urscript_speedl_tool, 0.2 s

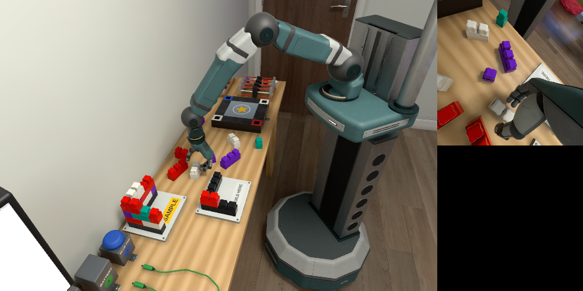R -140 779 853, -54 83 14, 82 55 -16, 48, tips 16 15 124, 21 78 125, 4 78 125. Base. Camera 845, -4 63 77, 100 6 0

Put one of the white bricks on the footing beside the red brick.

speedl(in_tool([-0.004, 0.057, 0.083, 0.00, 0.00, 0.00]), a=5)
rq_move(147)
set_thumb([-0.002, 0.005, 0.000])
set_index([0.000, -0.010, 0.000])
set_middle([0.000, -0.011, 0.000])
set_base([0.000, 0.000, 0.00])
